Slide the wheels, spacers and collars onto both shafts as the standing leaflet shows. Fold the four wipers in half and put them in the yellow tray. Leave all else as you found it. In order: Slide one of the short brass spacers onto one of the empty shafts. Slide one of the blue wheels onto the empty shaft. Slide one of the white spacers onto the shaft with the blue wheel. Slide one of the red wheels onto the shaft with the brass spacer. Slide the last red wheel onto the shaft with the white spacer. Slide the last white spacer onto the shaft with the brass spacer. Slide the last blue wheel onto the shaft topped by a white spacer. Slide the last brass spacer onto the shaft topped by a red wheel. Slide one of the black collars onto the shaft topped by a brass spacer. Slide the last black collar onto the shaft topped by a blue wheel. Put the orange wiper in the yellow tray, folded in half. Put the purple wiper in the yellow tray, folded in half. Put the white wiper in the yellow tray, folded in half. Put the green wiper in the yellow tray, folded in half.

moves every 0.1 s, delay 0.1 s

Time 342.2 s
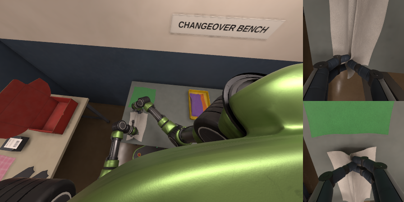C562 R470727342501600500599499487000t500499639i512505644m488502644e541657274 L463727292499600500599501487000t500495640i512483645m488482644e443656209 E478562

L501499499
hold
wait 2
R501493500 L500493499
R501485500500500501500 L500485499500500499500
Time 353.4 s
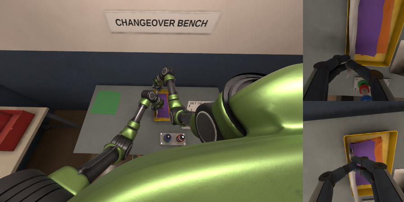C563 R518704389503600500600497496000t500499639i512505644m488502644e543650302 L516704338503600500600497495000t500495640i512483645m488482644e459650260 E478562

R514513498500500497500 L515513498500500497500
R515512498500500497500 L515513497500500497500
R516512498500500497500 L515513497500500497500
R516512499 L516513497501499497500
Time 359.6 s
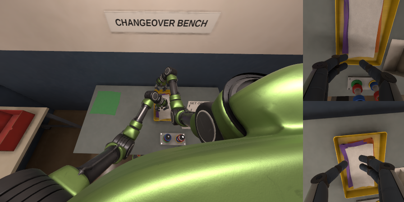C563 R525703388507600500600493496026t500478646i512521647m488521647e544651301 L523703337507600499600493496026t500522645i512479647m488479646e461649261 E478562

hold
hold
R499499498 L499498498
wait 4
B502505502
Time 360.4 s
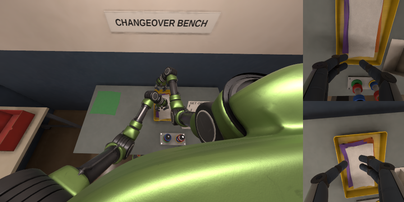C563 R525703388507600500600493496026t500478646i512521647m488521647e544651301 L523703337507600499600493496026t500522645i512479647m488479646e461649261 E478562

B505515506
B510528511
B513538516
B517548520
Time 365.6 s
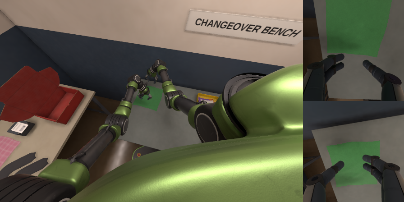C563 R503703414500600500595500469044t500469646i512530647m488530647e536636323 L487703365500600500595500469044t500531645i512470647m488470646e455634286 E478562

R499531499e499525503 L500531499e500526503
R500531499e499525503 L500532499e500526503
R500529499e499525503 L499530499e500526502
R500524498e499526502 L499523498e499527501
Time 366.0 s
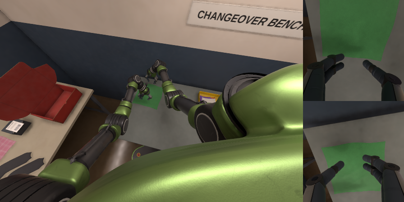C563 R503704414500600500595500469044t500469646i512530647m488530647e536636324 L487704365500600500595500469044t500531645i512470647m488470646e455635286 E478562

R500515498e499522501 L499515498e499522500
hold
hold
hold
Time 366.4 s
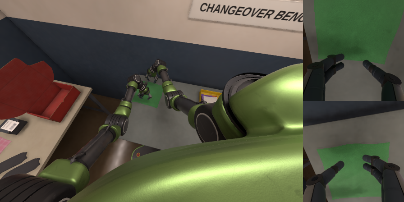C563 R503702414500600500595500469044t500469646i512530647m488530647e536637323 L487702365500600500595500469044t500531645i512470647m488470646e455635286 E478562

R499500498
hold
hold
R499506500500500499500 L499506500501500500500
R498513501 L498513501
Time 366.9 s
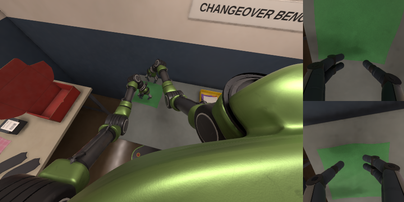C563 R503703414500600500595500469044t500469646i512530647m488530647e536637323 L487703365500600500595500469044t500531645i512470647m488470646e455635286 E478562

R498520501 L498520501501501500500
R497523501500500499500 L497523501
R498524500 L498524501
R499522500 L498523500
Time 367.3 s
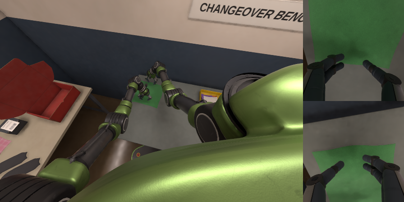C563 R502711415501600499595499469044t500469646i512530647m488530647e535634327 L487711366500600500595500468044t500531645i512470647m488470646e455633289 E478562

R499518499 L499518499
R500514498 L499514498
R499509498 L500509498
R500506498 L500506499
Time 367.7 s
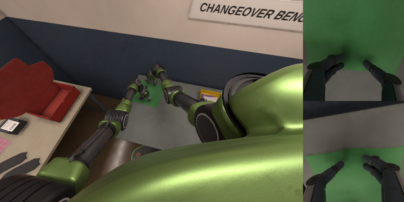C563 R502716415501600499595499469044t500469646i512530647m488530647e534631329 L487716367500600500595501469044t500531645i512470647m488470646e456630292 E478562

R500504499 L500504498
R500503499 L499503498
R500502498 L499502498
R500502498
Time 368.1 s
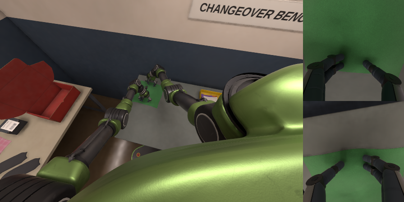C563 R502718416501600500595499469044t500469645i512530647m488530647e534630331 L487718367500600501595501468044t500531645i512470647m488470646e456629293 E478562

hold
hold
hold
Rt500505500i500495500m500494500 Lt500495500i500505500m500504500
L499502498
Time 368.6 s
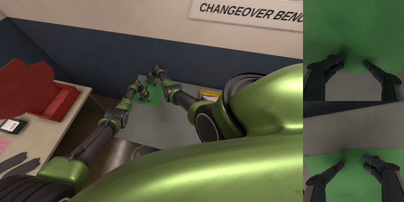C563 R502718416501600500595499469043t500470645i512530647m488530647e534630331 L487718367500600501595501468044t500531645i512470647m488470646e456628294 E478562

R500502498 Lm500504500
Rt500505500i500495500m500494500 L500502498t500496500i500505500m500504500
R499503498t500505500i500495500m500499500 Lt500496500i500505500m500505500
Rt500505500i500495500 Lt500496500
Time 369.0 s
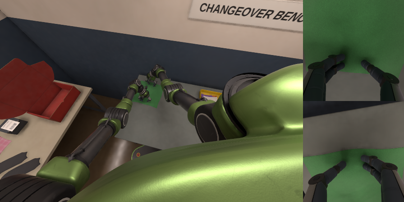C562 R502718416502600500595498469035t500475646i512524647m488530647e534630332 L486718368499600501595501469037t500526645i512472647m488473646e456628294 E478562

Rt500505500i500495500 Lt500495500i500506500m500505500
Rt500505500i500495500 Lt500495500i500501500m500505500
Rt500506500i500494500m500498500 Lt500495500m500505500
L501503497t500495500m500506500
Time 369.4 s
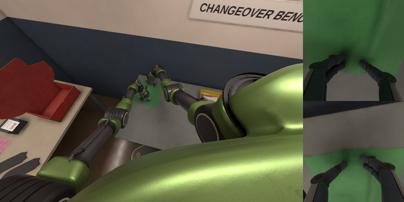C562 R502718416501600500595499469031t500478646i512523647m488530647e534630332 L486718368499600501595501469031t500521645i512472647m488473647e456628294 E478562

R501504497t500506499i500498499m500499499 Lt500495500m500501500
Rt500506499 Lt500495500
Rt500506499 Lt500495500
Rt500506500 Lt500495500m500501500
Ri500499500 L500504498t500494500
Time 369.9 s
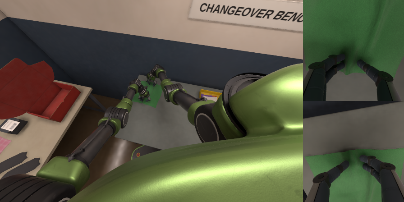C562 R502718416501600500595499469026t500483646i512523647m488529646e534630332 L487718368499600501595501469027t500516646i512472647m488472647e456628294 E478562

R502504497t500506500 Lt500494500m500501500
Rt500507499 L499504498t500494500
Rt500507499 Lt500493499
Rt500508499 Lt500493499
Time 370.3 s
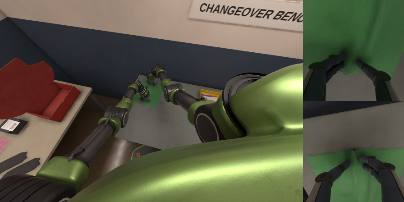C562 R502718417500600500595500469024t500485646i512523647m488529646e534630332 L487718368500600501595500468025t500513647i512472647m488471647e456627295 E478562

Lt500492499
Rt500507499
Rt500508499 Lt500492499
Rt500508499 Lt500491499
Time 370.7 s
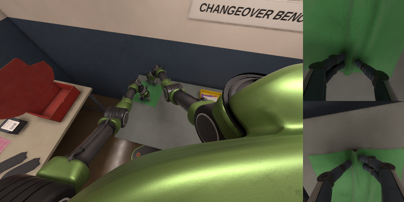C562 R502717417500600500595500469021t500488647i512522647m488529646e534630332 L487718368501600500595499468022t500511647i512473647m488472647e456627295 E478562

Rt500508499
Rt500509499 Lt500492498i500501500m500501500
Rt500509498 Lt500483491i500511497m500511497
Rt500511494i500493498m500494499 Lt500473484i500520494m500520494
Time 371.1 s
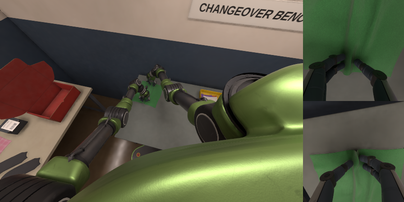C562 R502717417500600500595500469016t500492647i512522647m488529646e534629332 L487718368501600501595499468016t500507647i512474647m488474647e456627295 E478562

Rt500522487i500483494m500484496 Lt500469479i500525491m500525491
Rt500529480i500476490m500476492 Lt500480486
Ri500477491m500478493 Lt500483488
Rt500518488i500480493
